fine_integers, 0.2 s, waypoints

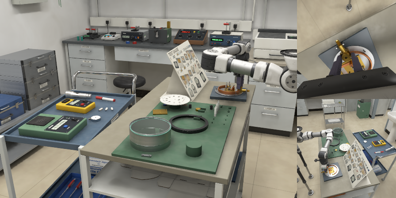R 486 -405 60, 1 1 -100, 23 97 1, 29. Base. Camera 341 1399 632, 34 -87 -35, -93 -36 -2
48599,-40535,5998,3671,31121,111,2920,0,0,0

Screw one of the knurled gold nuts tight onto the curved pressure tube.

48571,-40565,5971,-3835,31134,107,2919,2,3,1
